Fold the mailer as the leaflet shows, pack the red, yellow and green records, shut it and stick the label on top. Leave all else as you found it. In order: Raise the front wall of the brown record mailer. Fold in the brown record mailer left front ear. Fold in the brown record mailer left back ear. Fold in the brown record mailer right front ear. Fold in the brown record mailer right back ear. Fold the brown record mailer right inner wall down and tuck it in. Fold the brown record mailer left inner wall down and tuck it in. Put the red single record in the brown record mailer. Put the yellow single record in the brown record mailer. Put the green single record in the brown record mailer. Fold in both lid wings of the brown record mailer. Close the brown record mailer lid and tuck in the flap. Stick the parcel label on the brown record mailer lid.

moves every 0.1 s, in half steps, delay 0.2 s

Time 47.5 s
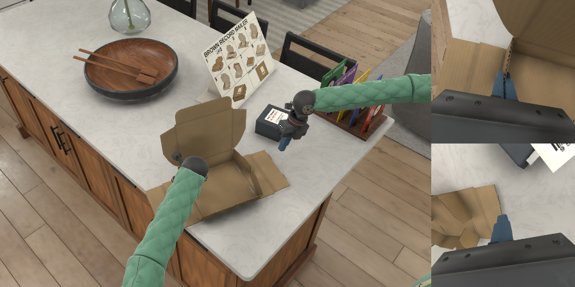C547 R560770490472595487587531539000e701695489 L471777453480590539590500544002e454715308

hold
hold
hold
R500498500
R498496499
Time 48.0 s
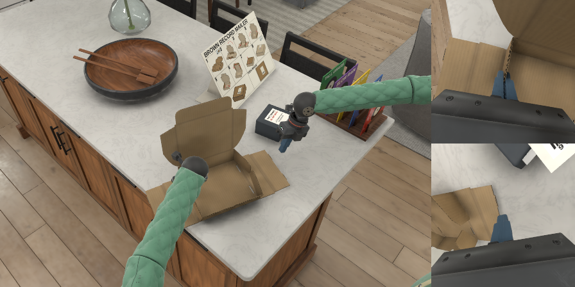C547 R560770490472595488587531539000e701695489 L471777453481590539590500543002e454715308

hold
hold
hold
R497524493498502503500 L503508499499502490500
R490546489496502507500 L501508498505502482500
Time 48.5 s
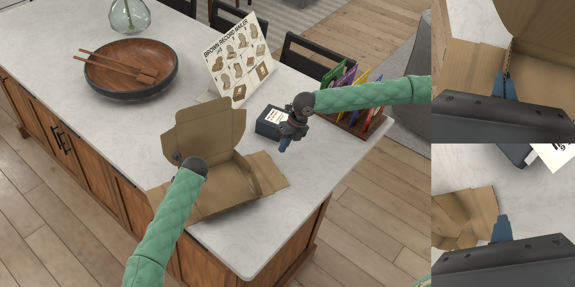C547 R560770490472595488587531539000e700695489 L471777453481590539590500543002e454715308

R485546486495502511500 L499508497506500475500
R480526487495500516500 L500508496506498475500
R467514481490500522500 L502508497503500481500
R455506478485500531500e492544495 L504508498500500488500
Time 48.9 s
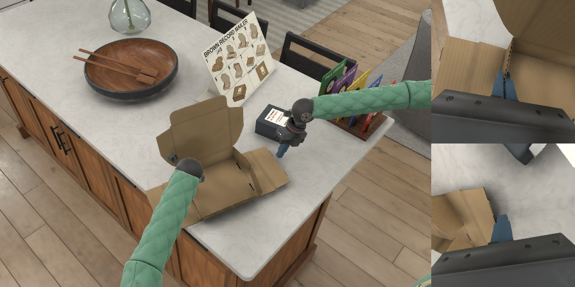C547 R557778488466593485585537537000e700702488 L470777453490589544590489542002e453717304

R451500476485500535500
R450494478484502537500
R455488478483502539500
R459480479484500537500
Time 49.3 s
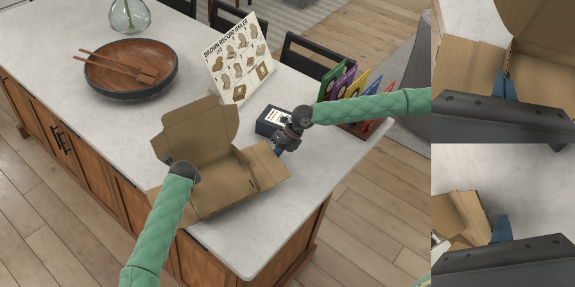C547 R548780484448582477575557533000e701711486 L470777453495589546589484542002e453718302

R466470483490500527500 L506508499497500498500
R466460483494500517500 L506508499496500500500
R467466481 L507508500491500506500
R467478481e459500505 L507508500490500512500
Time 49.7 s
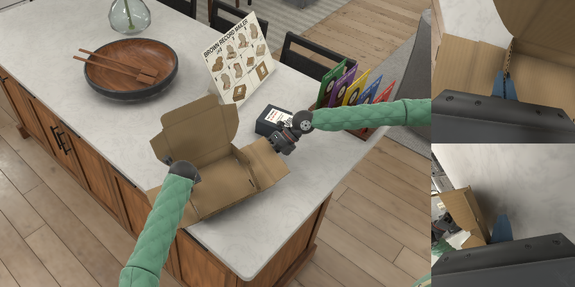C547 R540775480431566470561575526000e702719484 L470777453494589546589484542002e453718302

R466486483501500498500e454494506 L509508501488502516500
R462488481502500497500e446494506 L509512501492502521500
R462490478503500495500 L510514499494502520500
R472490485504500493528 L505510496494502510500
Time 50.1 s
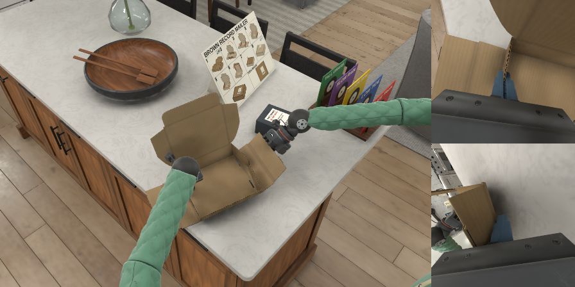C547 R533771478430565469559576526000e696717486 L470776453488591540590493543002e454716307

R503492499
R535492513499500502540
R560496524497500505535
R567498528497500508523e554520489
